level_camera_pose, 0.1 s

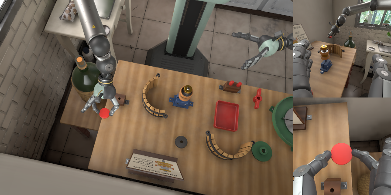R -156 975 289, -11 79 -60, -98 0 18, 41, tips 0 -31 144, 23 89 140, 0 27 146, -23 87 141. L 423 808 517, -99 7 -15, -15 3 99, 126, tips 0 76 145, 23 -74 147, 0 -74 147, -23 -74 147. Camera 1089, 3 94 34, 100 -3 0
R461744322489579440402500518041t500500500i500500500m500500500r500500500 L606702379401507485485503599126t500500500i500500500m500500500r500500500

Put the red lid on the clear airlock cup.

R455739334489580440402500517026t500516496m500477493r500496503
